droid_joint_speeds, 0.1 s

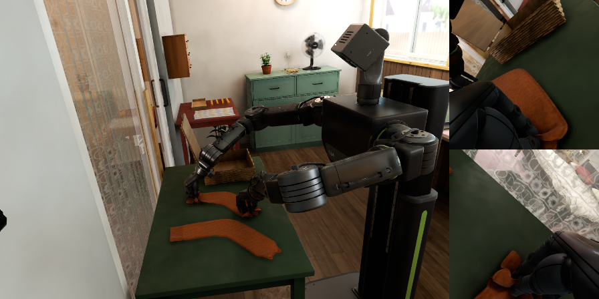R joints 75 52 -92 89 49 -54 62, 607 -289 16, -3 0 -100, 99 -17 -3, 0, tips 11 32 106, 19 42 105, 4 43 107, -11 38 102, -23 40 92. L joints 88 11 -117 104 41 -30 57, 415 -134 14, 5 -11 -99, -38 92 -12, 0, tips 13 -25 103, 17 -35 103, 4 -35 103, -10 -38 103, -23 -40 92. Torso joints 650. Base. Camera 629 774 655, -15 -91 -38, -98 19 -9

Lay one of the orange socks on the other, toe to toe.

[0.11, 0.09, 0.05, 0.15, 0.08, -0.14, -0.05, 1.00, 0.000, 0.000, 0.000, 0.000, 0.000, 0.000, 0.000, 0.000, 0.000, 0.000, 0.000, 0.000, 0.000, 0.000, 0.000, 0.25, -0.04, -0.01, 0.09, 0.31, -0.04, -0.05, 1.00, 0.000, 0.000, 0.000, 0.000, 0.000, 0.000, 0.000, 0.000, 0.000, 0.000, 0.000, 0.000, 0.000, 0.000, 0.000, 0.001, 0.000, 0.000, 0.00]
